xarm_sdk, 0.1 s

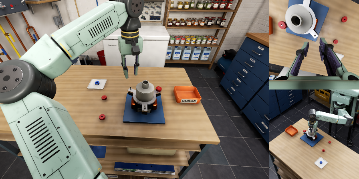R 693 -96 186, 0 0 -100, -7 100 0, 32. Base. Camera 238 -18 474, 75 -16 -65, -21 -98 0
arm.set_servo_cartesian([693.2, -95.6, 185.7, -180.0, 0.3, -175.8])
arm.set_gripper_position(225)
base.move(0.0, 0.0, 0.0)

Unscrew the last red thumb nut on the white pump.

arm.set_servo_cartesian([679.6, -140.7, 198.8, -180.0, 0.3, -201.8])
base.move(-0.3, 0.0, 0.0)
